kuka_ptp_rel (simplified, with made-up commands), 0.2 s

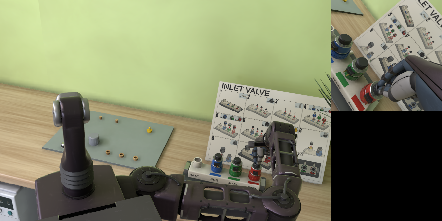R joints 95 123 -84 94 94 -64 -10, 232 -608 116, 1 0 -100, 94 -33 1, 0, tips 13 33 104, 20 43 105, 5 40 104, -8 33 54, -18 33 48. Torso joints 654. Base. Camera -566 66 877, 79 -33 -51, -36 -93 5

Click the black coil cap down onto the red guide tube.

PTP_REL {A1 -0.34, A2 0.13, A3 1.19, A4 0.47, A5 0.01, A6 -0.80, A7 0.46}
SET_ring({ring_x 0.0, ring_y 0.9, ring_z -0.8})
SET_little({little_x -0.2, little_y 0.0, little_z -0.9})
